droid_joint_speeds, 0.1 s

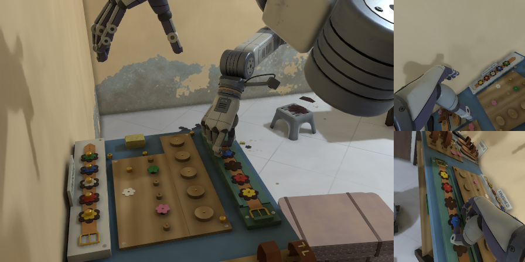R joints 27 60 -52 121 59 -49 -5, 425 -180 15, 1 0 -100, 57 82 0, 20, tips 18 23 107, 17 71 108, 7 45 63, -10 43 56, -22 42 51. L joints 94 19 -69 89 59 -97 63, 611 27 355, 0 0 -100, -100 0 0, 96, tips 15 12 123, 21 -106 124, 4 -106 125, -13 -107 122, -28 -104 102. Torso joints 705. Base. Camera 608 659 546, -12 -87 -48, -99 14 -1

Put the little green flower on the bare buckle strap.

[0.32, -0.33, 0.00, -0.36, 0.17, -0.23, -0.17, 0.78, -0.009, 0.000, 0.001, 0.000, 0.000, 0.000, 0.000, -0.002, 0.014, 0.000, 0.028, 0.013, -0.010, 0.009, -0.019, 0.00, 0.00, 0.00, -0.01, 0.00, 0.00, -0.01, 0.00, 0.000, 0.000, 0.000, 0.000, 0.000, 0.000, 0.000, 0.000, 0.000, 0.000, 0.000, 0.000, 0.000, 0.000, 0.000, 0.000, 0.000, 0.000, 0.00]
